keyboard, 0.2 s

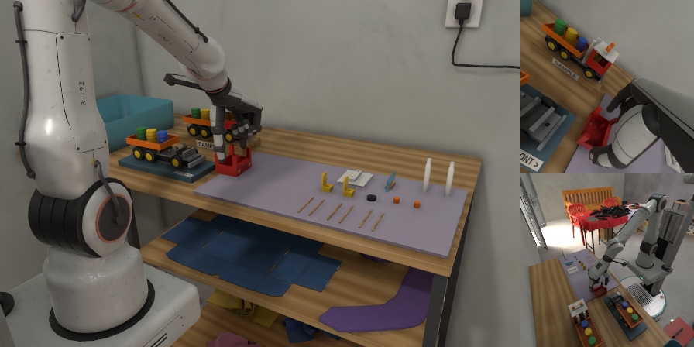R -87 391 1071, 0 100 1, 48 -1 88, 58, tips 21 12 176, 21 121 178, 9 62 106, -14 57 94, -31 55 84. Base. Camera 465, -1 40 92, 100 3 0

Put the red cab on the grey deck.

> d1 f5
